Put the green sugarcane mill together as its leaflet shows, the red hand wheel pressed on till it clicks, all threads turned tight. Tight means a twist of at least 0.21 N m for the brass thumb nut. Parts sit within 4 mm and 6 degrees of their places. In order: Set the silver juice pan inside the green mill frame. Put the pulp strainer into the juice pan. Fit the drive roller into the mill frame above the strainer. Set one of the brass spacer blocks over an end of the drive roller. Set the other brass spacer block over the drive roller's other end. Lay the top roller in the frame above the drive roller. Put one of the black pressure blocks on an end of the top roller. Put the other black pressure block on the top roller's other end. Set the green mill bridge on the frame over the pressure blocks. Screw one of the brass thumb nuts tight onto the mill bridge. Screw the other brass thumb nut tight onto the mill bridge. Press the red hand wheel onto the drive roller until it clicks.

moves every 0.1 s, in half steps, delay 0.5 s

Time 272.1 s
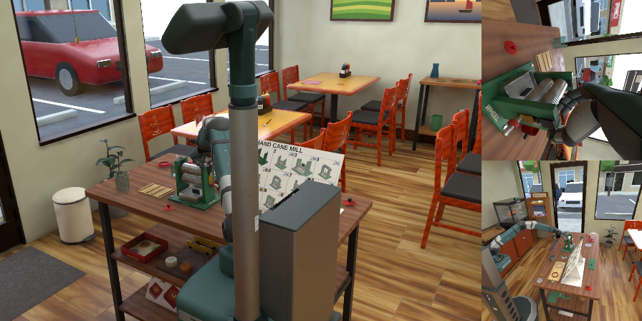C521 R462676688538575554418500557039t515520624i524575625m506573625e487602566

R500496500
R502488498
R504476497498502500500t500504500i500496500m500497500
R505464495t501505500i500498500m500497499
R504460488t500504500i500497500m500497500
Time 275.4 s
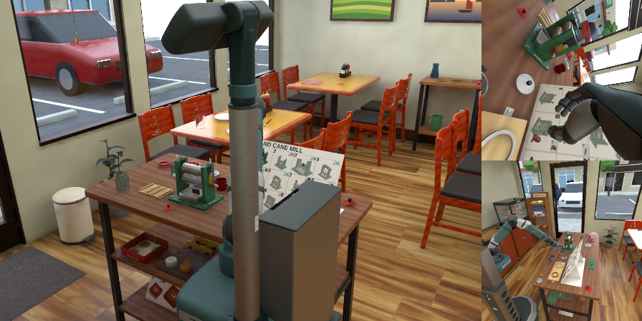C521 R517687655539590520454500589029t515525624i524569626m506569625e509581552

hold
B497500504
B493500512
B488500519
B484500526
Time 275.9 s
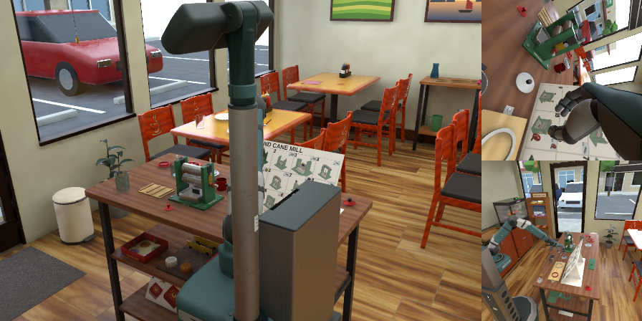C521 R519687655540590520455500589029t515525624i524569626m506569625e510581552

R498500498 B480499533
B476499540
B472499544
B469499549
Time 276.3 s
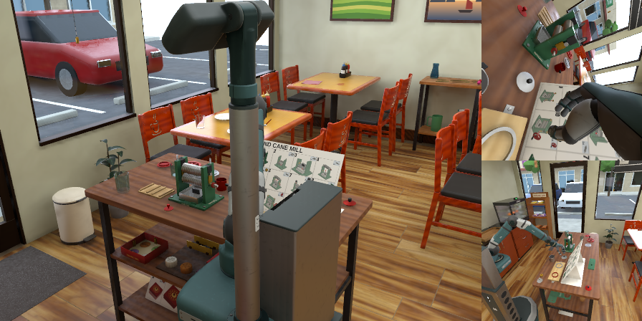C521 R517687654539590520453500589029t515525624i524569626m506569625e510581551

R500500500 B466498556
B462498563
B459497566
B456497570
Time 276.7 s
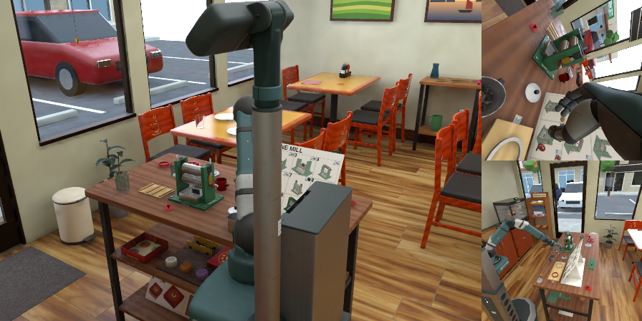C521 R507687648537590524445500583029t515525624i524569626m506569625e511581544

R498500500 B454497574
R498500500 B452497577
B450496580
B449496583
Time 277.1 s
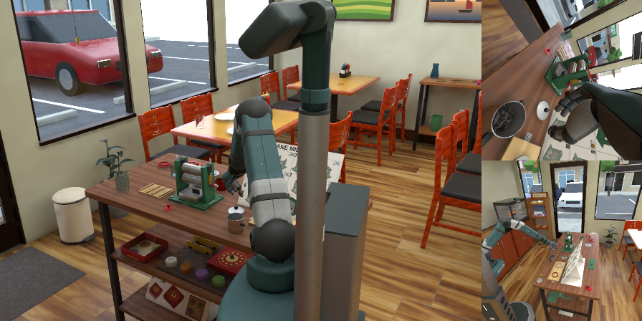C521 R493687636532590530431500573029t515525624i524569626m506569625e514581534

B448496584
B448496584
B447495586
B447495586
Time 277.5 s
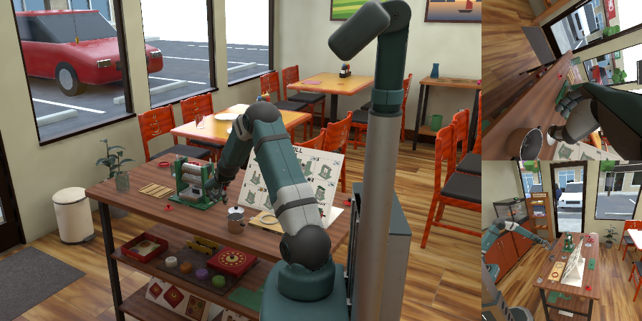C521 R477687617525590537417500555029t515525624i524569626m506569625e520581522

B447495584
B448496582
B449496581
B450496580
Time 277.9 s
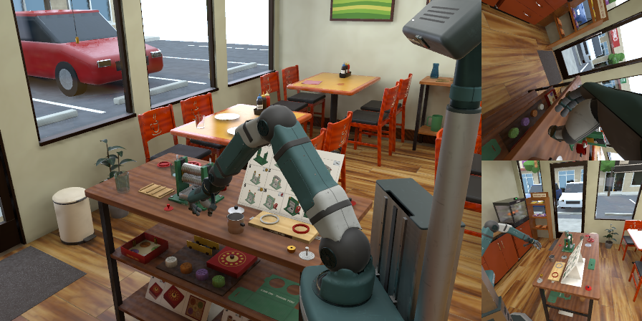C521 R465687592515590542406500533029t515525624i524569626m506569625e531581511

B452496578
B454496574
B456496570
B459497565
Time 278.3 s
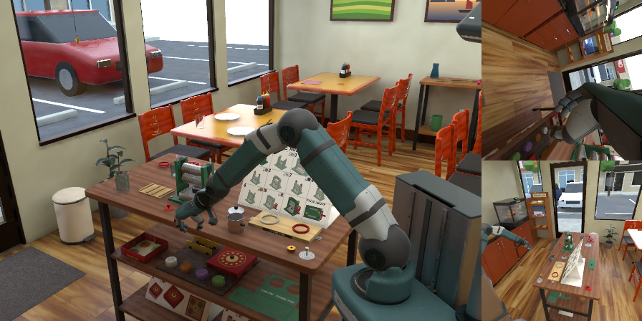C521 R459687565504590544400500508029t515525624i524569626m506569625e543581504

B462497560
B465497555
R498500500 B468498550
R500500502 B472498543
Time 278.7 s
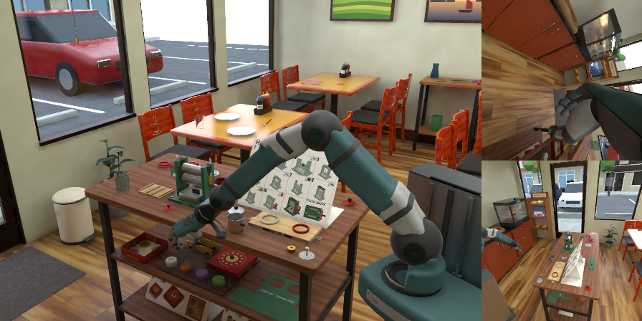C521 R460687540493590544401500485029t515525624i524569626m506569625e556581499

B476498537
B480498531
R500500500 B484499524
B488499518
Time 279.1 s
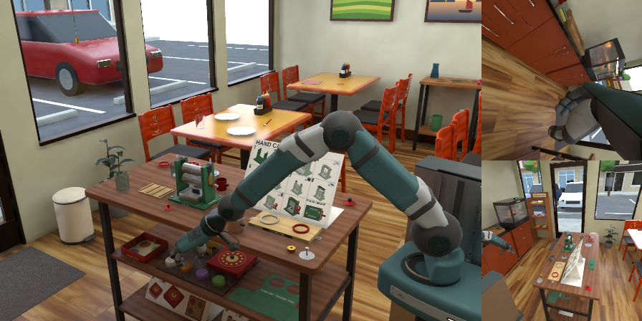C521 R465687521486590542406500467029t515525624i524569626m506569625e566581498

R500500502 B492499512
hold
B500499496
B501499483
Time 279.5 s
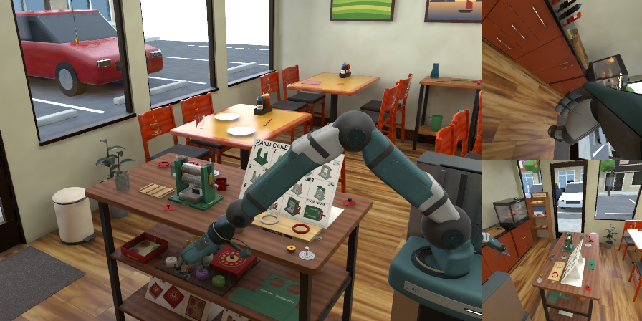C521 R470687510481590540410500457029t515525624i524569626m506569625e572581499

B500499467
R500500502 B500499451
R499500504 B500499439
R500500502500502500500 B500499432
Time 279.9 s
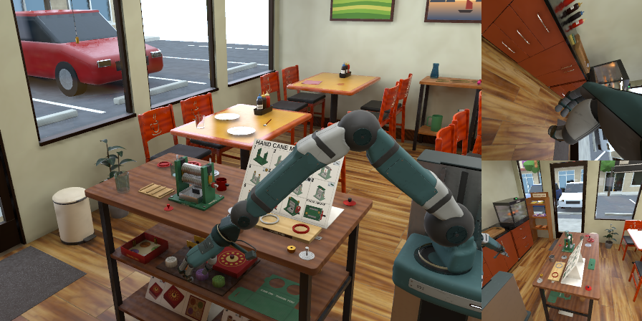C521 R471686509480590540411500455029t515525624i524569626m506569625e573581500

B500499429
B499499430
R500500500500500500500 B499499436
B499499445
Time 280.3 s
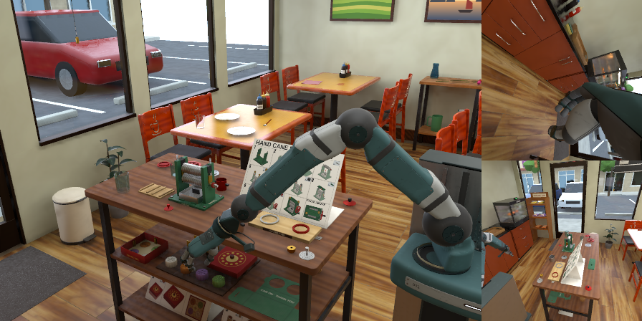C521 R472686528485590542406500465029t515525624i524569626m506569625e573581509

B499499458
R500500498 B499499474
R500500498 B499499489
R499500496 B497499500
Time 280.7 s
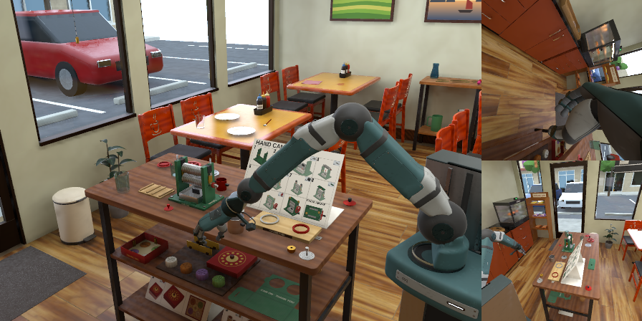C521 R480687562494590544401500486029t515525624i524569626m506569625e574581523

B494499505
B490499506
B486499506
B482499506
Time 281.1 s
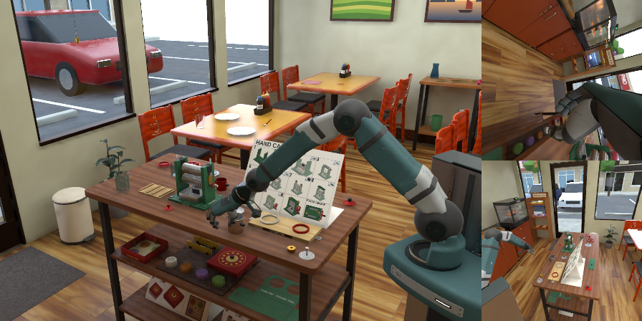C521 R487687579499590544400500497029t515525624i524569626m506569625e576581528

B479499508
B475499509
B472499510
B468499510
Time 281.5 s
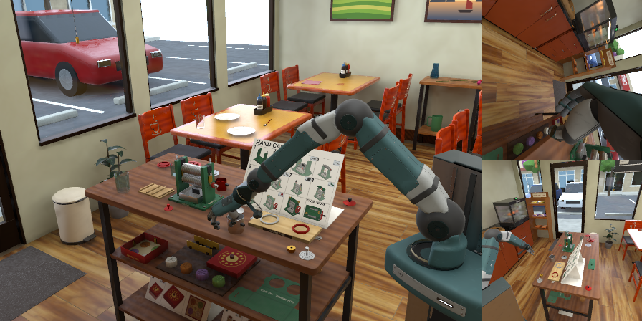C521 R487687577497590544400500494029t515525624i524569626m506569625e578581528

B464499512
B461500514
B458500517
B454500521
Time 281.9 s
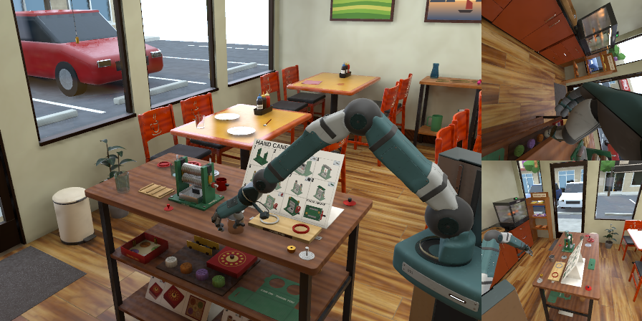C521 R492687573495590544401500489029t515525624i524569626m506569625e586581530

B451500525
B448500528
B445500531
R500500498 B442500535
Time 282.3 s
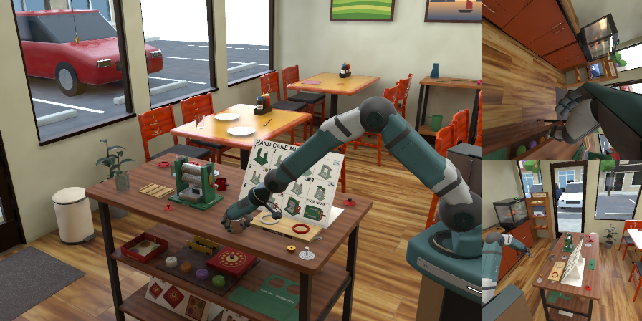C521 R501687572492590543402500482029t515525624i524569626m506569625e598581536

B440499538
B438499541
B436499542
R498500500 B433499545
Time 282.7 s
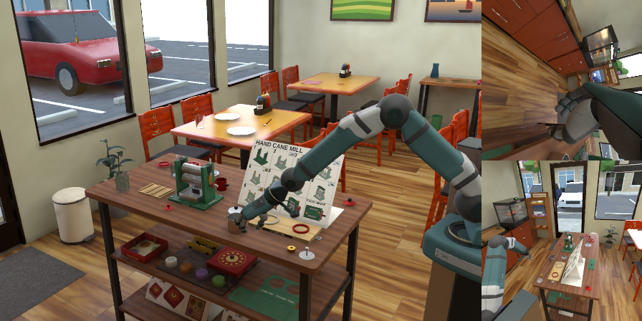C521 R513687571488590542404500473029t515525624i524569626m506569625e614581544

B431498548
B429498550
B428498550
B426497551
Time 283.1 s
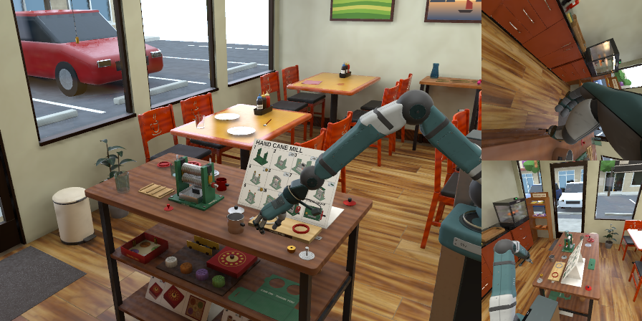C521 R528687571483590541408500462029t515525624i524569626m506569625e631581556

R500500500500500500500 B425497552
B425497552
B424497552
B423496553
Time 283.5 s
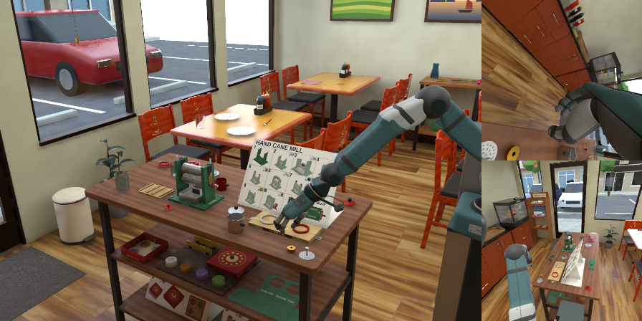C521 R544687572478590538414500450029t515525624i524569626m506569625e649581572

B422496553
B421496553
R500500500 B421496552
B422496552
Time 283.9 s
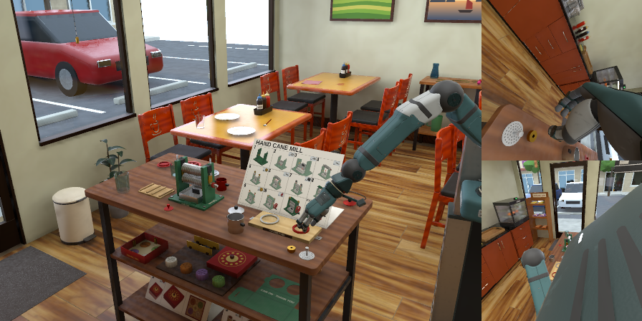C521 R562687575472590534422500437029t515525624i524569626m506569625e665581591

B423496551
B424496551
B424496550
B425497549
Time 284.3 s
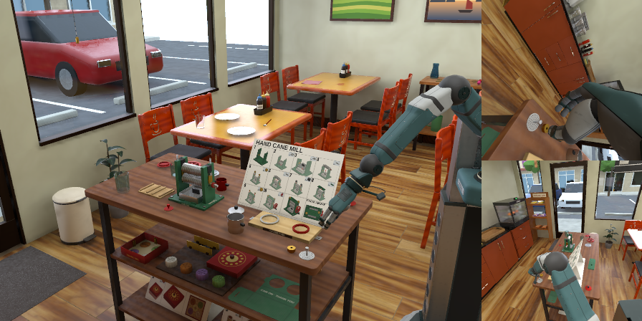C521 R580687581467590529433500425029t515525624i524569626m506569625e679581613

B426497549
B427496550
B429496548
B431497545
